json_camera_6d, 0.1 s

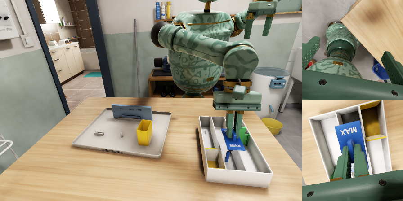R 235 94 465, 2 98 21, -98 -1 19, 7. L 450 -283 689, 7 89 45, -89 26 -37, 110. Base. Camera 424, -7 -89 -45
{"right": {"position": [0.235, 0.094, 0.465], "rotation": [-0.184, 0.209, -0.961, -0.983, -0.014, 0.185], "gripper": 0.007}, "left": {"position": [0.450, -0.283, 0.689], "rotation": [0.447, 0.381, -0.809, -0.892, 0.256, -0.372], "gripper": 0.110}, "base": [0.000, 0.000, 0.000]}

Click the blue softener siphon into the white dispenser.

{"right": {"position": [0.234, 0.095, 0.466], "rotation": [-0.184, 0.208, -0.961, -0.983, -0.014, 0.185], "gripper": 0.000}, "left": {"position": [0.450, -0.283, 0.689], "rotation": [0.447, 0.381, -0.810, -0.892, 0.256, -0.372], "gripper": 0.110}, "base": [0.000, 0.000, 0.000]}
